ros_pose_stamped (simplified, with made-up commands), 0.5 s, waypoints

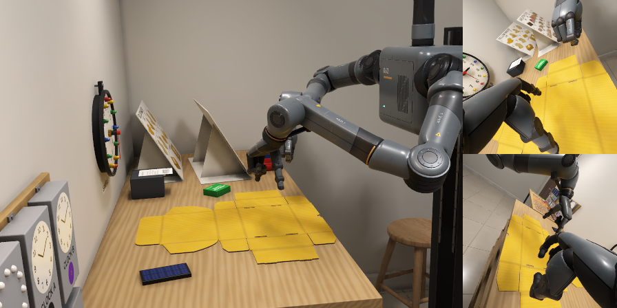R 444 -88 921, 7 14 -99, 45 88 16, 17, tips 17 23 108, 26 69 109, 6 44 75, -13 40 67. L 555 125 929, 0 2 -100, -47 88 2, 68, tips 17 11 123, 29 -103 124, 6 -44 75, -13 -40 67. Base. Camera 812 1451 1331, -12 -97 -23, -99 13 -5
right_pose: {position: {x: 0.4439, y: -0.0881, z: 0.9207}, orientation: {x: 0.233, y: 0.969, z: 0.079, w: 0.016}}
right_gripper: {position: 0.0175}
right_thumb: {thumb_x: 0.0173, thumb_y: 0.0225, thumb_z: 0.1081}
right_index: {index_x: 0.0260, index_y: 0.0695, index_z: 0.1089}
right_middle: {middle_x: 0.0056, middle_y: 0.0436, middle_z: 0.0751}
right_ring: {ring_x: -0.0131, ring_y: 0.0402, ring_z: 0.0672}
left_pose: {position: {x: 0.5553, y: 0.1251, z: 0.9294}, orientation: {x: -0.242, y: 0.970, z: 0.011, w: 0.002}}
left_gripper: {position: 0.0677}
left_thumb: {thumb_x: 0.0170, thumb_y: 0.0108, thumb_z: 0.1225}
left_index: {index_x: 0.0287, index_y: -0.1030, index_z: 0.1245}
left_middle: {middle_x: 0.0056, middle_y: -0.0437, middle_z: 0.0753}
left_ring: {ring_x: -0.0131, ring_y: -0.0405, ring_z: 0.0667}
base: {forward: 0.0000, left: 0.0000, turn_left: 0.000}

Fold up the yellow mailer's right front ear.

right_pose: {position: {x: 0.4480, y: -0.0926, z: 0.8337}, orientation: {x: 0.233, y: 0.969, z: 0.078, w: 0.016}}
right_thumb: {thumb_x: 0.0173, thumb_y: 0.0224, thumb_z: 0.1081}
right_index: {index_x: 0.0259, index_y: 0.0697, index_z: 0.1090}
right_middle: {middle_x: 0.0056, middle_y: 0.0436, middle_z: 0.0754}
right_ring: {ring_x: -0.0131, ring_y: 0.0402, ring_z: 0.0674}
left_pose: {position: {x: 0.5582, y: 0.1208, z: 0.8423}, orientation: {x: -0.242, y: 0.970, z: 0.011, w: 0.001}}
left_gripper: {position: 0.0679}
left_thumb: {thumb_x: 0.0168, thumb_y: 0.0110, thumb_z: 0.1228}
left_index: {index_x: 0.0290, index_y: -0.1029, index_z: 0.1245}
left_middle: {middle_x: 0.0056, middle_y: -0.0437, middle_z: 0.0752}
left_ring: {ring_x: -0.0130, ring_y: -0.0402, ring_z: 0.0672}
base: {forward: -0.0001, left: 0.0000, turn_left: 0.000}
